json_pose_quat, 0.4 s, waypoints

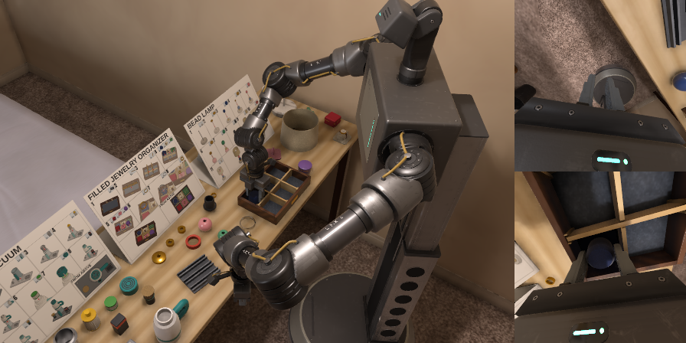R 453 -192 42, 0 0 -100, -84 54 0, 48. L 457 303 132, 0 0 -100, 8 -100 0, 20. Base. Camera 378 1030 1410, 4 -70 -71, -100 -6 1
{"right": {"position": [0.453, -0.192, 0.042], "rotation": [0.000, -0.482, 0.876, 0.002], "gripper": 0.048}, "left": {"position": [0.457, 0.303, 0.132], "rotation": [0.001, 0.999, 0.038, -0.001], "gripper": 0.020}, "base": [0.000, 0.000, 0.000]}

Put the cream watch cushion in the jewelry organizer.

{"right": {"position": [0.453, -0.192, 0.048], "rotation": [0.000, -0.482, 0.876, 0.001], "gripper": 0.061}, "left": {"rotation": [0.001, 0.999, 0.038, 0.000]}}
